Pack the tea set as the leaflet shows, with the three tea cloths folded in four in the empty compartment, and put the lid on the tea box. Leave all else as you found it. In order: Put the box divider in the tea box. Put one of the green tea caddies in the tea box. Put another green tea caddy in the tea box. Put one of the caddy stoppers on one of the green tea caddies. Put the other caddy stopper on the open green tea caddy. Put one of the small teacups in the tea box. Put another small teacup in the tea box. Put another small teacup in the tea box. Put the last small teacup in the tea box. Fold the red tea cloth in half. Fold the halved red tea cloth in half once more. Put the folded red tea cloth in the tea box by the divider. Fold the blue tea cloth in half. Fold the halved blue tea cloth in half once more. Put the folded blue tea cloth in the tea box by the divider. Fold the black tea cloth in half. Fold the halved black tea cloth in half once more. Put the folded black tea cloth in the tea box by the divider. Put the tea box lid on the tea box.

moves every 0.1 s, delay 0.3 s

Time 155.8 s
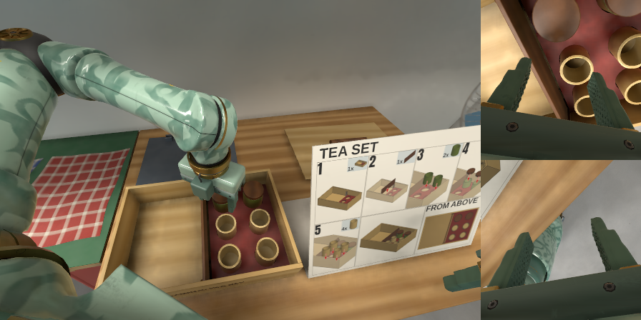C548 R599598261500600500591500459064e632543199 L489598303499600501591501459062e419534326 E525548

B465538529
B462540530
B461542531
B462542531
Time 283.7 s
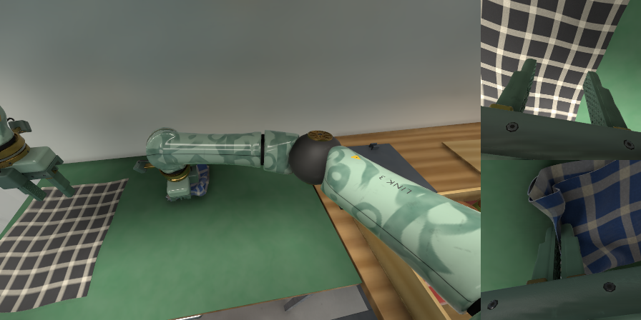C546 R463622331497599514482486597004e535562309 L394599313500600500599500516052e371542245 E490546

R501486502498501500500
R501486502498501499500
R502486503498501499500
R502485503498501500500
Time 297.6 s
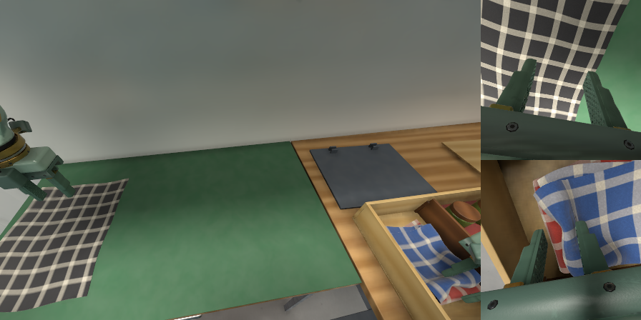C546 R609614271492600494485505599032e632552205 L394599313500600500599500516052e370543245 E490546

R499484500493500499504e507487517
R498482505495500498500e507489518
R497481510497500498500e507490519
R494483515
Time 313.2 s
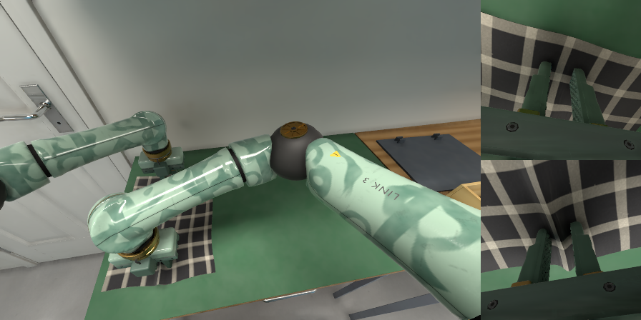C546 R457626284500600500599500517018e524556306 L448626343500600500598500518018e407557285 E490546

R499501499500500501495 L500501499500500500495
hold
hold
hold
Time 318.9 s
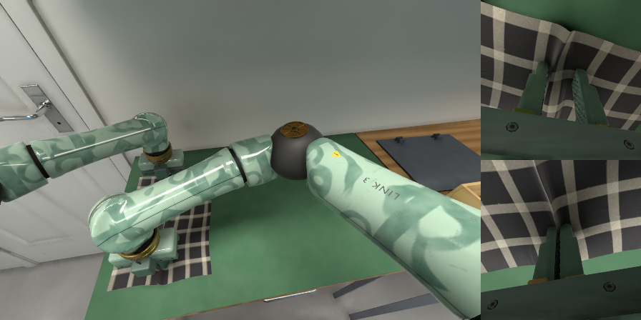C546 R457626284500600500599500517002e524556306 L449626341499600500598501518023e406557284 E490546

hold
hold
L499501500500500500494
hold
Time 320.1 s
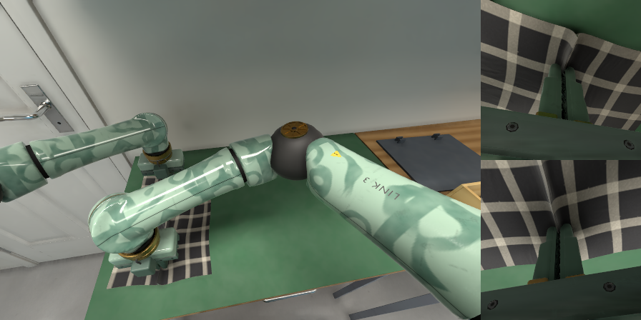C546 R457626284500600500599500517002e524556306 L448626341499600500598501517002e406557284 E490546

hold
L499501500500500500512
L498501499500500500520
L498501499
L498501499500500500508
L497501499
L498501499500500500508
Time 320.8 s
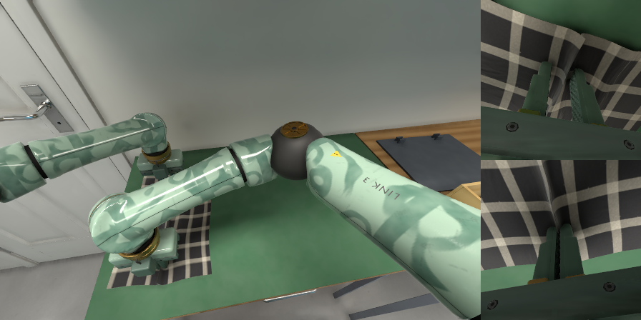C546 R457626284500600500599500517002e524556306 L448626341499600500598501517022e406557284 E490546

L497501499
hold
L498499499
L498497499500500500514
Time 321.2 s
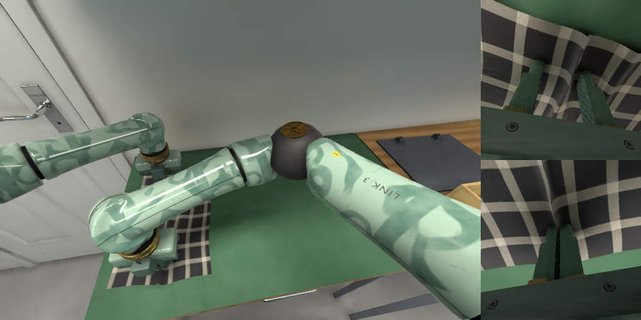C546 R457626284500600500599500517002e524556306 L447626341499600500598501517038e405557284 E490546

L499495500
L501495500
L501497500
hold
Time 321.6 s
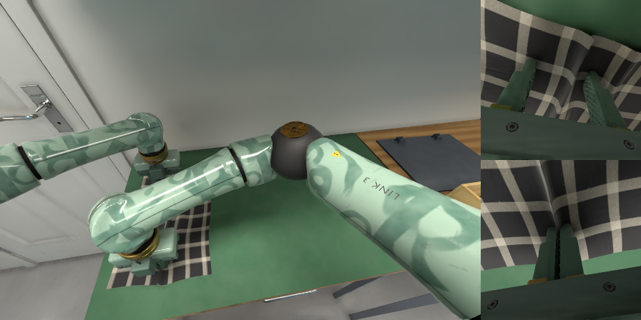C546 R457626284500600500599500517002e524555306 L446625340499600500598501517052e404556283 E490546

hold
L501499500
L502499500500500501495
L504499500
L505499501500500500496
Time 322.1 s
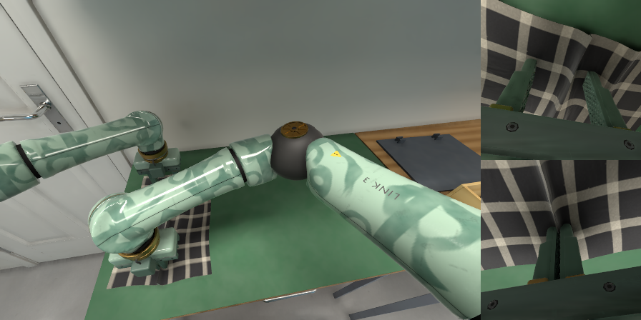C546 R457626284500600500599500517002e524556306 L446624340499600500598501517052e404556283 E490546

L507499501500500500500
L508500501500500500497
L508500501
L507501501499500501500
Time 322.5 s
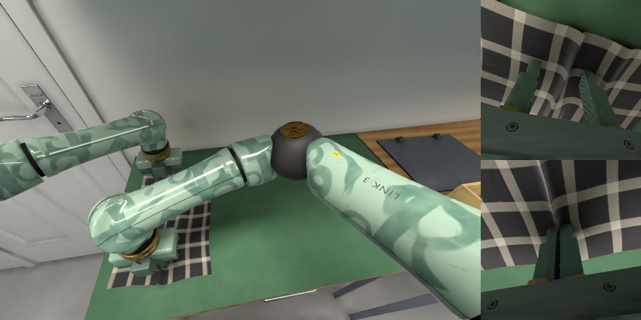C546 R457626284500600500599500517002e524556306 L449624341499600500598501517043e406556284 E490546

L504502501
L502503500500500500500
L501504500
L501503500
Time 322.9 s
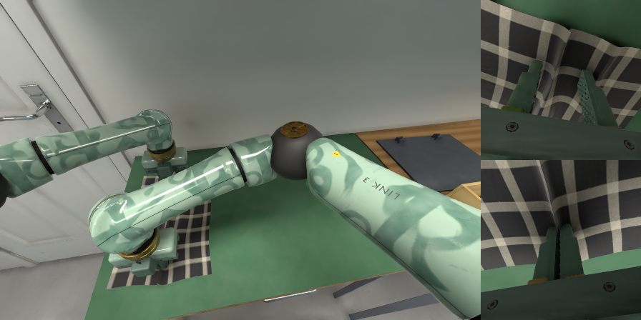C546 R457626284500600500599500517002e524556306 L451625341497600499598503517040e409556286 E490546

L501502500
L500502499
hold
L500502499500500500497
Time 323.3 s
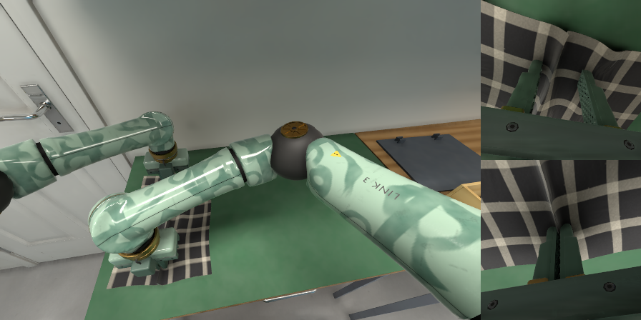C546 R457626284500600500599500517002e524556306 L452626342498600500598502517040e409557286 E490546

hold
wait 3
L498502499500500501496
L497502499500500501490
L495502499
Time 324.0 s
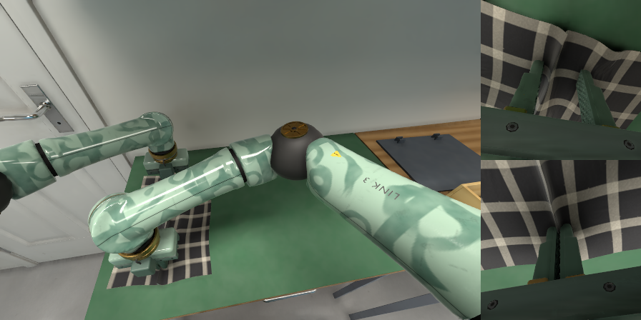C546 R457626284500600500599500517002e524556306 L452626342499600500598501517037e409557286 E490546

L494501499499500501495
L494501499
L495502499
hold
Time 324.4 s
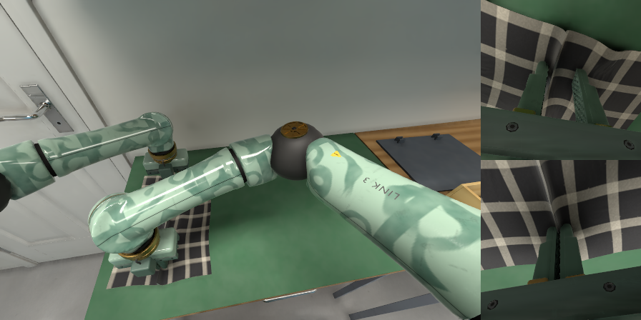C546 R457626284500600500599500517002e524556306 L451626341498600500598502517023e408557285 E490546

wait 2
L499501499500500500500
L500501499500500499495
L502502500
L502501500500500500494
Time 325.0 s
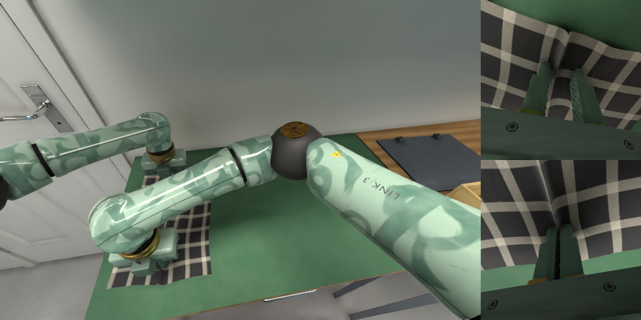C546 R457626284500600500599500517002e524556306 L450626341498600500598502517023e407557285 E490546

L503501500
L504501500500500500494
L506501501500500499494
L506501501
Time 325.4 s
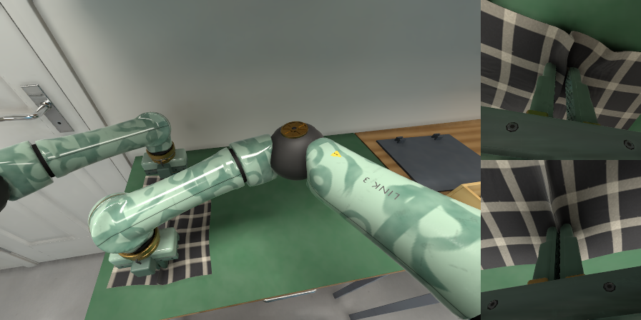C546 R457626285500600500599500517002e524556306 L451626341499600500599501517013e408557285 E490546

L505501501500500500495
hold
hold
hold
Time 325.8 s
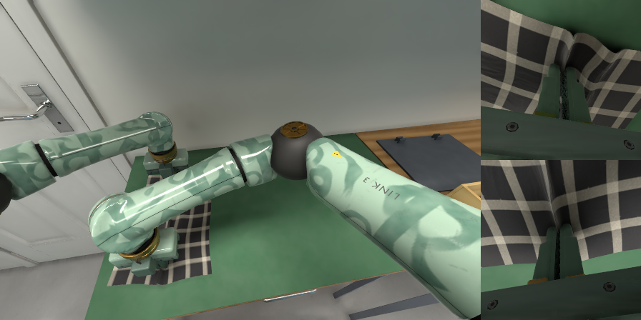C546 R457626285500600500599500517002e524556306 L452626342500600500598500517002e409557286 E490546

R500498499 L501499500
R499495499 L500496500
R498490499 L498490500
R498485499 L496484499
R498481499 L495480498
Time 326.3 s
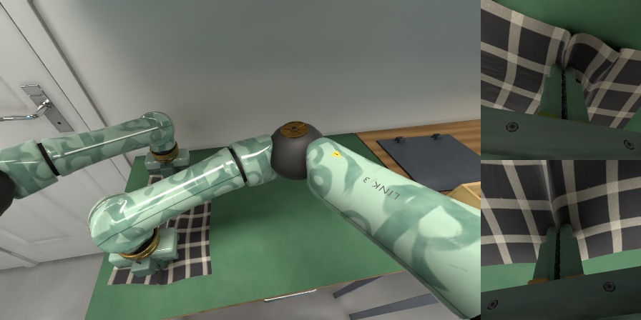C546 R457625284500600500599500517002e524555306 L453626342499600500598501517002e409557286 E490546

R497478499 L495478498
R497477499e499489501 L495477499
R497477499 L495477499
R497477499 L494477499500500500500
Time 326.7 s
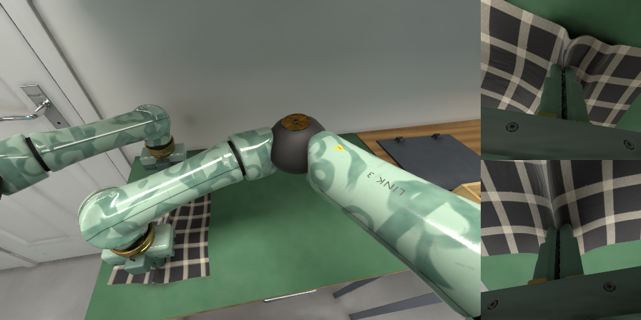C546 R456619284500600500599500517002e524550306 L451619341500600500599500517002e406552285 E490546

R497477499 L494477498
R497478499 L495477498
R497478500 L495478499
R497477500499500500500 L494478499
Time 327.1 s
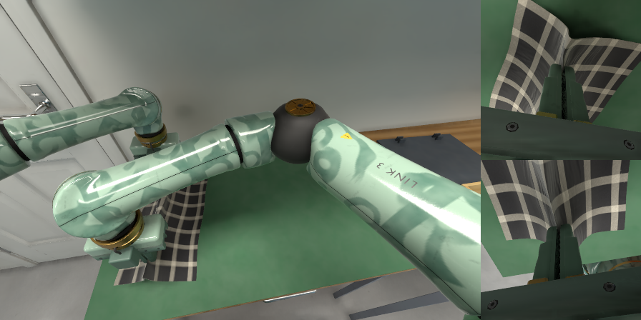C546 R455609284500600500599500517002e523544306 L448609341500600500598500517002e404547284 E490546

R497477499 L494477498
R497477499 L495477498
R497478499 L495477499
R498480499 L496479499
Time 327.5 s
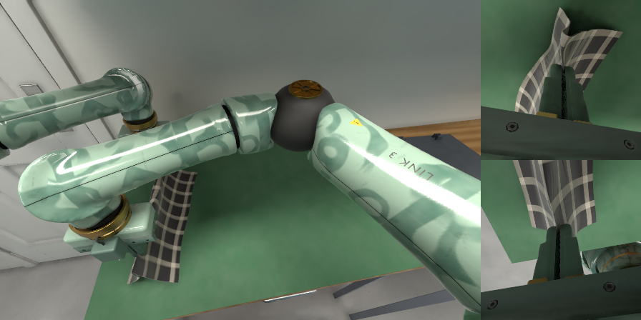C546 R454599284500600500599500517002e522537305 L446600340500600500598500517002e402541283 E490546

R498483499 L496482499
R499488499 L497488499
R499492499 L498492499
hold
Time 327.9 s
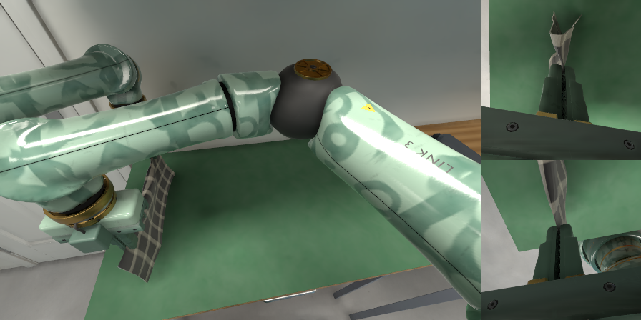C546 R453590283500600500599500517002e522532304 L444591340500600500598501517002e401536282 E490546

hold
hold
hold
hold
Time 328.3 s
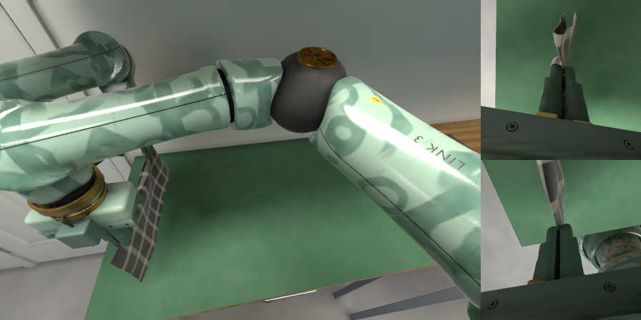C546 R452588283500600500599500517002e521530304 L443588340499600500598501517002e400535282 E490546

hold
hold
hold
hold
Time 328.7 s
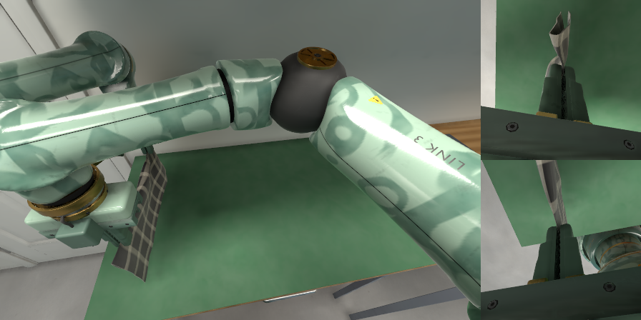C546 R452588283500600500599500517002e521530304 L443588340499600500598501517002e400535282 E490546

hold
hold
hold
hold
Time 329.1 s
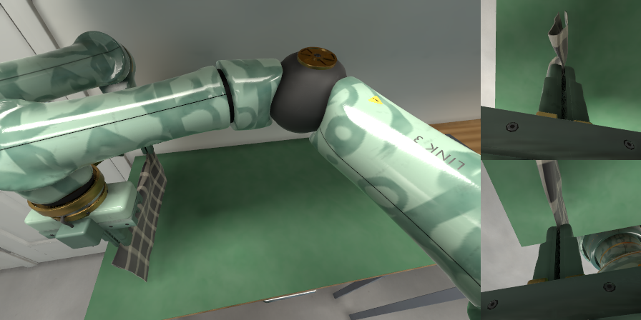C546 R452588283500600500599500517002e521530304 L443588340499600500598501517002e400535282 E490546

hold
hold
hold
hold
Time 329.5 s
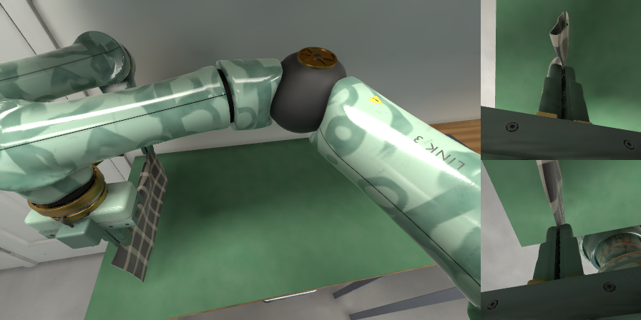C546 R452588283500600500599500517002e521530304 L443588340499600500598501517002e400535282 E490546

hold
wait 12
B500495500
B500486500
R502499500 B499474500
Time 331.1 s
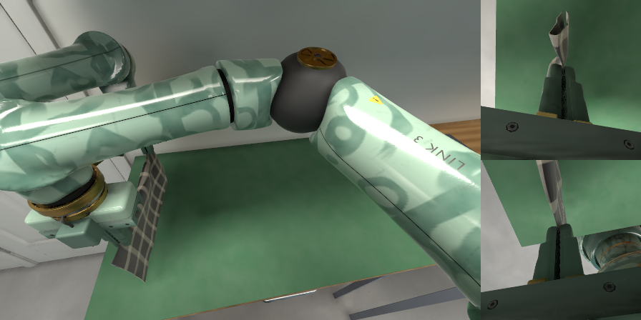C546 R452588283500600500599500517002e521530304 L443588340499600500598501517002e400535282 E490546

B499462500
B498452500
B498445500
B498439500
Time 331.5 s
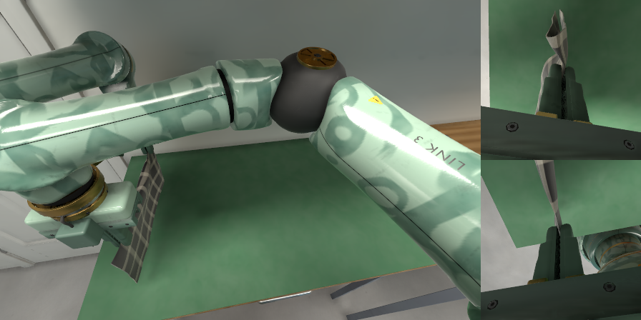C546 R452588283500600500599500517002e524530304 L443588340500600500598500517002e403535282 E490546

B499435501
B498434501
B498436500
B498440500
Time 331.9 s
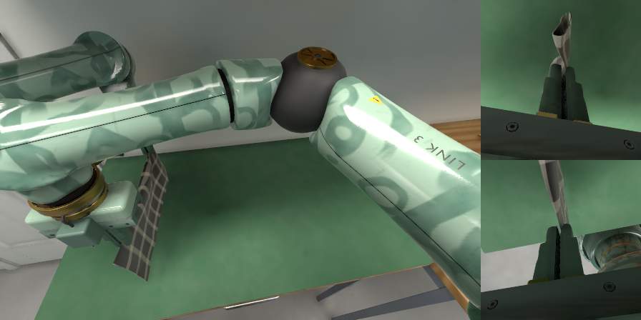C546 R452588283500600500599500517002e525530305 L443588340500600500598500517002e404535282 E490546

B499447500
B499455500
B499464500
B499475500
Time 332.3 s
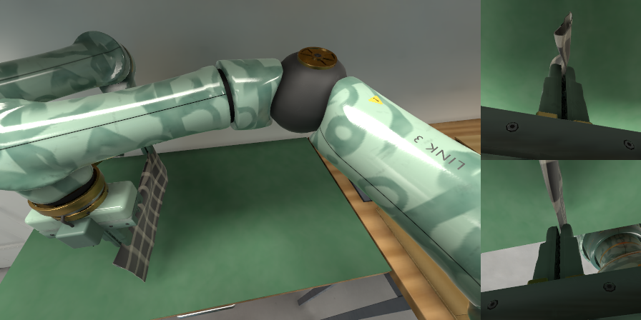C546 R452588283500600500599500517002e524530305 L443588340499600500598501517002e403535282 E490546

B499488500
hold
hold
hold
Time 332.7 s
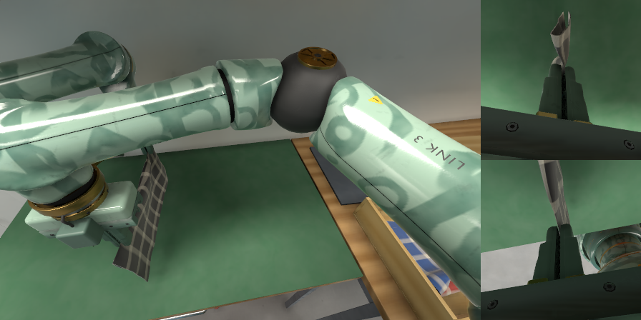C546 R452588283500600499599501517002e521530304 L443588340499600500598501517002e400535282 E490546

hold
hold
hold
hold
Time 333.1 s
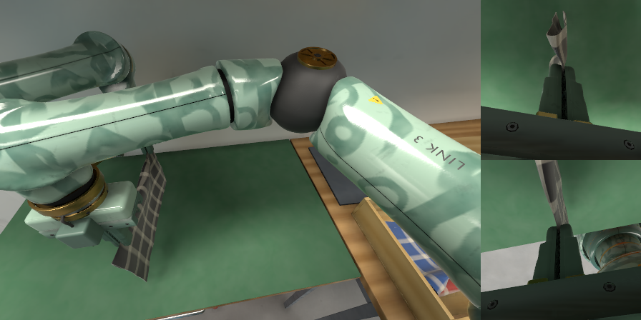C546 R452588283500600500599500517002e522530304 L443588340500600500598501517002e400535282 E490546

hold
hold
hold
R500501499 L500501499
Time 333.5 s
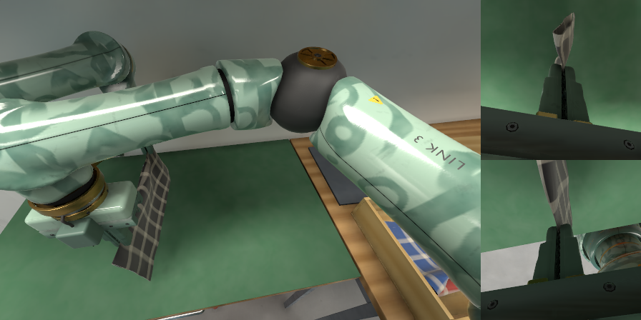C546 R452588283500600500599500517002e522530304 L443588340499600500598501517002e400535282 E490546

R501504499 L501503499
R501508500 L502507500
R502511500 L502510500
R504514500500500501500 L504513500
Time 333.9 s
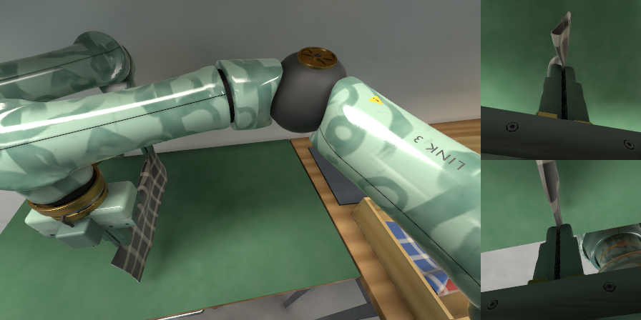C546 R452588283500600500599500517002e521531304 L443589340499600500598501517002e400536282 E490546

R507514500500500502500 L506514500500500502500
R510513501500500503500 L510513501500500503500
R512512502499500504500 L512512502500500504500
R513511502499500505500 L513511502500500505500
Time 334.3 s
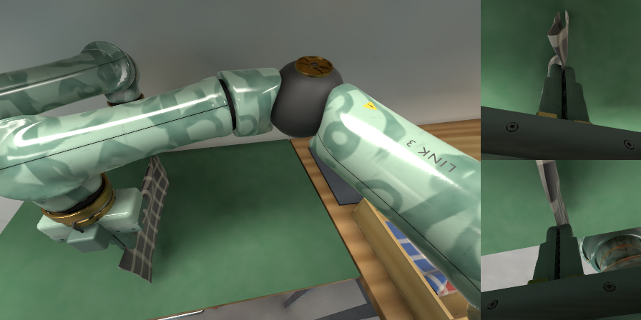C546 R453593283499600500598501517002e523534306 L445593340499600500598501517002e402538283 E490546

R513511502499500505500 L513511502499500505500
R513511501499500505500 L513511501499500505500
R512511501499500505500 L512512501499500505500
R512511502500500505500 L512512502500501505500
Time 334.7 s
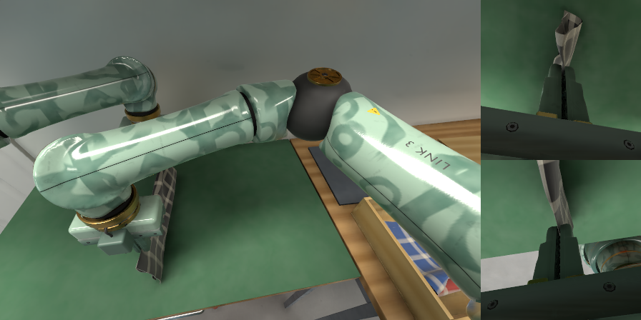C546 R458598284493600498598507517002e531539310 L449599341493600499598507517002e408540286 E490546

R512512501499500505500 L512512502500500505500
R512512501499500505500e522520506 L512512501499500506500
R512512502499500506500e522521505 L512512501499500506500
R512512502499500506500 L512512502499500505500
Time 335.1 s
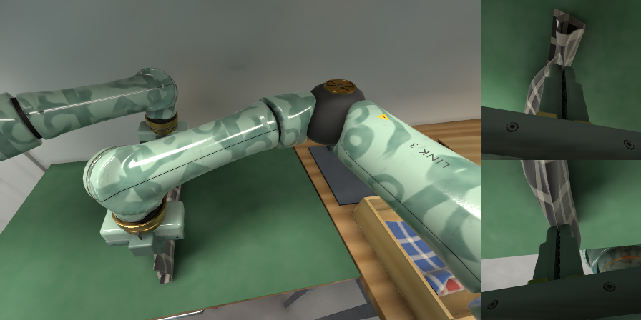C546 R463603285486599498597515517002e539544313 L454604342486599498598515517002e415542290 E490546

R512513501499500505500 L512511502499500505500
R512512501499500505500 L512511501500500506500
R512512501499500505500 L512512501500500506500
R512511502500500505500 L512511501499500505500
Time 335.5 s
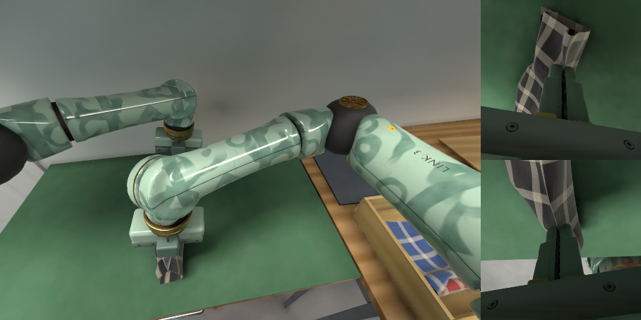C546 R468609286478597496596523517002e549552315 L459609342478597496596522517002e424544293 E490546

R511511502500500505500 L511510502499500504500
R510510501499500505500 L510509501500500504500
R510509501499500504500 L509509501500500504500
R510508501500500504500 L509509501499501504500
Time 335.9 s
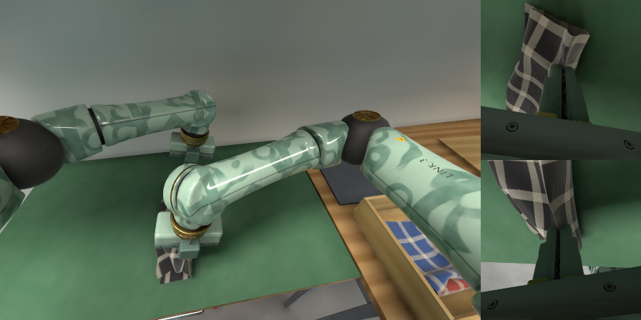C546 R473614287471595495594530517002e558559315 L464614343470595494594530517002e434547294 E490546

R510509501500500504500 L510509501499501504500
R510509501499500504500 L510508501500500504500
R509508501499500503500 L510508501500500504500
R508507501500500503500 L508507501500500504500
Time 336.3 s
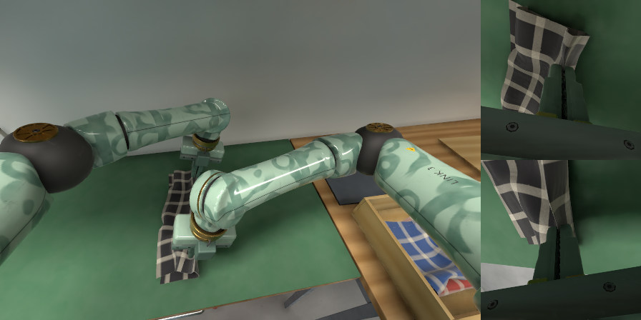C546 R477618287464593494592536516002e566564314 L468618344465593494592535516002e442550295 E490546

R507507501500500503500 L507506500500500503500
R505505500 L505504500500500502500
R503502500500500501500 L503502500
R501502500 L501501500500500501500
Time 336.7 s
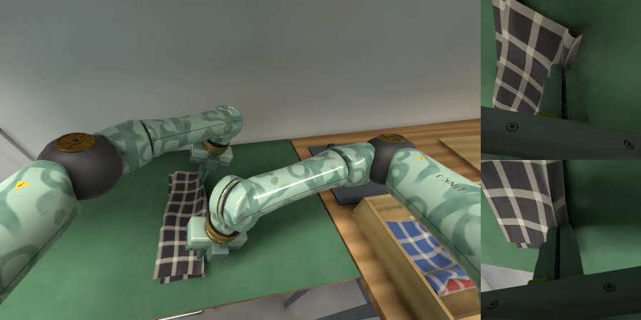C546 R481621288460591493590540516002e573568312 L472622345460591493590541516002e450553294 E490546

hold
hold
L500501499
R499500499500500500510 L500501499500500499510
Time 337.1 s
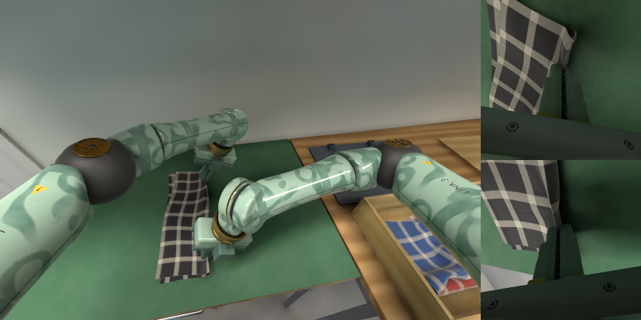C546 R482622289459591493589542516002e574569311 L473623345458591493589542516002e453554294 E490546

R500500499499500500505 L500501499500500499505
L500500500
R501498500 L501498500500500500508
R502497500501500499515 L502496500500500499514
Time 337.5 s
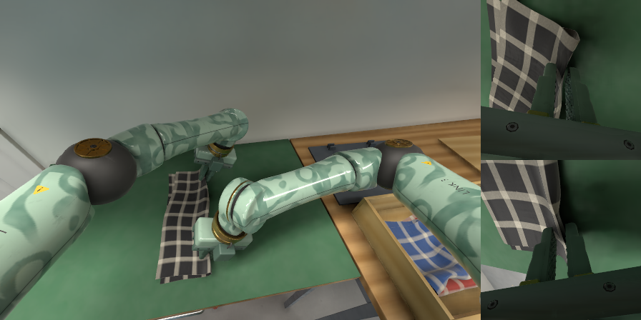C546 R482622288459591493589542516012e575569311 L473623345459591493589542516004e453554294 E490546

R505494501501500498500 L504494500500500498500
R507492501501500497506 L506492500500500496500
R511489502501501495500 L508489501501500494500
R512487501501500494500 L509487502501500493503
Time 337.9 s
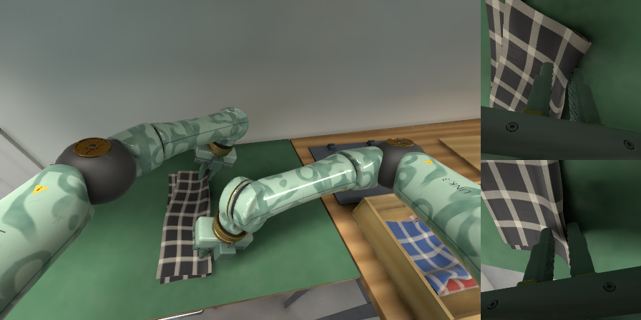C546 R483621289460591493590541516019e575568312 L474622345460591493590541516018e453554294 E490546

R512487501501500494500 L510487501501500493500
R511489501500500494500 L509489500501500494500
R508492501500500496500 L506492501501500495500
R505495501500500497503 L504495500
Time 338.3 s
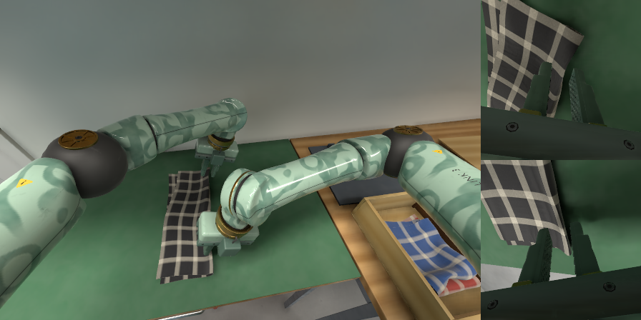C546 R488616289467594495593534516022e575561314 L478617346468595494593532516021e450550295 E490546

L502497500
L501498500500500499500
hold
hold
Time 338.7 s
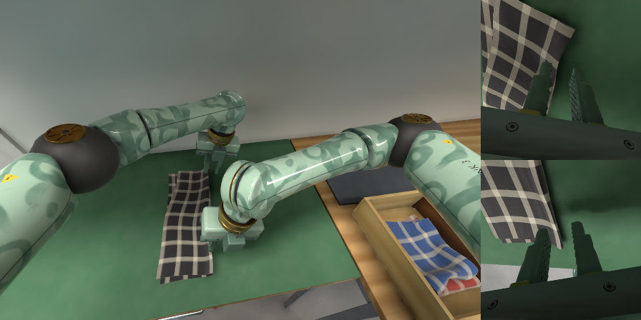C546 R491614290471596495594529516025e575557314 L480615346473596495595528516021e448549295 E490546

R500499499 L500500499
hold
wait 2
R505497501501500499500 L499499500
R511494503501500498503 L497498500500501499500
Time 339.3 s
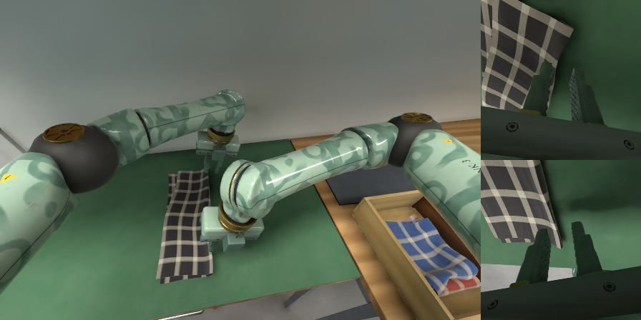C546 R491614290471596495594529516025e575557314 L480615346473596495595527516021e448549295 E490546

R521490507501500496500 L495495499501503497500
R530486510501500494505 L493494499501505495500
R539482512501500492500 L491493500501505494500
R544480514502500491504e532476492 L491492500500506494500
R548480514502499491500 L490493499500506494500
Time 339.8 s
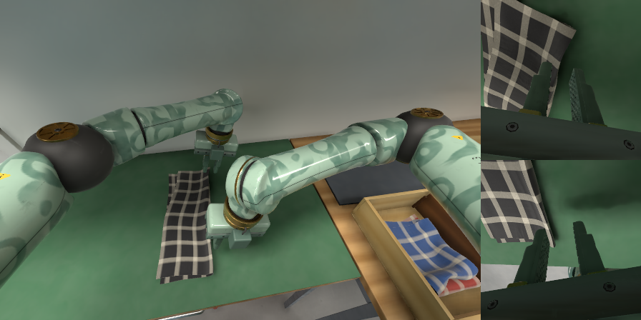C546 R497611292475597496595525516031e581551314 L478613346476597496596524513021e442548295 E490546

R549482513501499492503 L490494499501506494497
R550486511501500493500 L490497500501506495500
R551489509501500494503 L490498500500507496500
R552492508501500495500 L491500500499506496500
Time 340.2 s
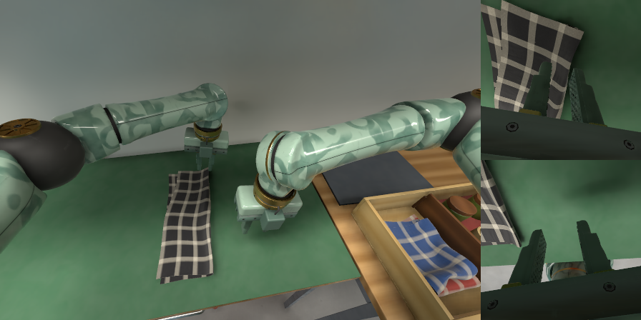C546 R516603298486599498597514518038e596542309 L474611346485599499599516505021e432547294 E490546

R552493508500500496503 L491501500499506496500
R553493508500500496500 L490501500500506496500
R553494507500500496503 L490501500500506496500
R553494505501500496500 L491501500500506496500
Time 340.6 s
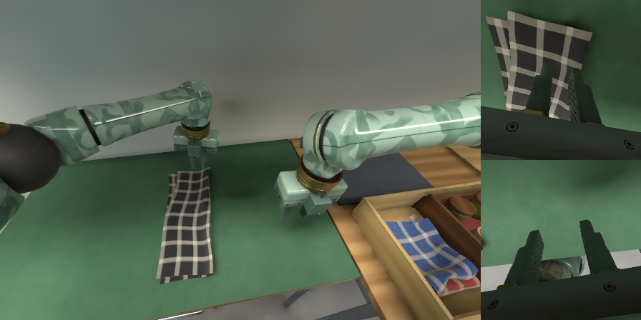C546 R537599302493600500598507518044e615539297 L470611346491600500600509496018e426548293 E490546

R553494503500500496500 L491501501500506496497
R551495497 L491502500499506497500
R549496490499501497504 L492502500499506498500
R547497482498501497500 L494502500500505499500
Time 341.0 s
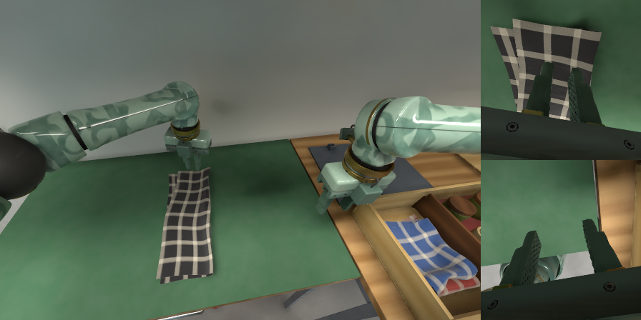C546 R558596305497600500598503518047e630540279 L467611347497600501599503487018e420550291 E490546

R546498476497500498500 L494503500500505500500
R546499472497500498500 L494504500500505500500
R545500470497501498503 L495504500500505500500
R545500470496501499500 L495503499500505500500
